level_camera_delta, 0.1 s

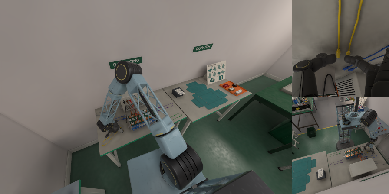R -277 929 481, 15 92 37, -85 -8 53, 20, tips 0 -23 158, 30 125 157, 0 20 160, -30 125 157. Camera 954, 0 71 71, 100 0 0

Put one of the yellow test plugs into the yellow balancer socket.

R501515501500503500499t500501500i500500500m500500500r500500500
